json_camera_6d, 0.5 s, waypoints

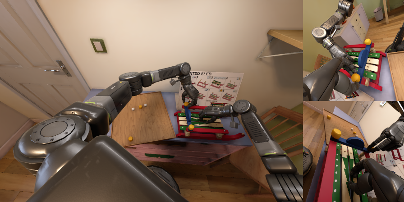R 345 128 656, 0 65 76, -83 -42 36, 16, tips 15 32 124, 23 62 125, 7 63 125, -10 40 66, -22 39 59. L 232 14 663, -1 66 75, -69 -55 47, 25, tips 14 -26 124, 24 -67 125, 6 -66 125, -10 -42 56, -22 -42 51. Base. Head 34 49. Camera 657, 0 -66 -75
{"right": {"position": [0.345, 0.128, 0.656], "rotation": [-0.555, 0.630, -0.543, -0.832, -0.422, 0.361], "gripper": 0.016, "thumb": [0.015, 0.032, 0.124], "index": [0.023, 0.062, 0.125], "middle": [0.007, 0.063, 0.125], "ring": [-0.010, 0.040, 0.066], "little": [-0.022, 0.039, 0.059]}, "left": {"position": [0.232, 0.014, 0.663], "rotation": [-0.728, 0.513, -0.454, -0.685, -0.553, 0.475], "gripper": 0.025, "thumb": [0.014, -0.026, 0.124], "index": [0.024, -0.067, 0.125], "middle": [0.006, -0.066, 0.125], "ring": [-0.010, -0.042, 0.056], "little": [-0.022, -0.042, 0.051]}, "base": [0.000, 0.000, 0.000], "head": [0.601, 0.849]}

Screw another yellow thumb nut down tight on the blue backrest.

{"right": {"position": [0.346, 0.143, 0.667], "rotation": [-0.556, 0.625, -0.548, -0.831, -0.420, 0.364], "gripper": 0.027, "thumb": [0.013, 0.020, 0.126], "index": [0.024, 0.062, 0.126], "middle": [0.006, 0.063, 0.125], "ring": [-0.010, 0.041, 0.066], "little": [-0.021, 0.039, 0.059]}, "left": {"position": [0.231, 0.014, 0.665], "rotation": [0.070, 0.749, -0.658, -0.998, 0.050, -0.049], "gripper": 0.032, "thumb": [0.015, -0.023, 0.124], "index": [0.024, -0.069, 0.125], "middle": [0.006, -0.070, 0.125], "ring": [-0.010, -0.040, 0.061], "little": [-0.021, -0.041, 0.055]}, "base": [0.000, 0.000, 0.000], "head": [0.599, 0.849]}
